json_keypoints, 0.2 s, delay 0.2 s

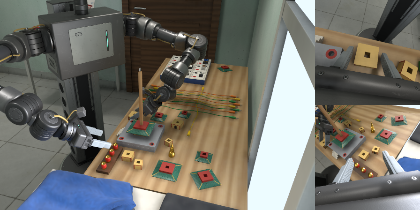R 594 -214 160, 12 82 -56, 99 -15 0, 71. L 350 83 25, -60 -44 -67, -59 81 0, 67. Base. Camera 1326 -550 762, -68 53 -51, 62 79 1
{"right": {"points": [579.1, -312.9, 227.1, 548.8, -207.6, 160.3, 638.7, -221.1, 160.0]}, "left": {"points": [421.5, 135.8, 105.0, 323.9, 118.3, 24.6, 375.2, 48.2, 24.7]}, "base": [0.0, 0.0, 0.000]}

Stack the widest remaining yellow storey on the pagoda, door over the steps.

{"right": {"points": [579.2, -312.8, 227.0, 548.8, -207.5, 160.2, 638.7, -221.0, 159.9]}, "left": {"points": [421.0, 136.4, 104.7, 331.5, 107.9, 24.3, 366.8, 59.7, 24.3]}}
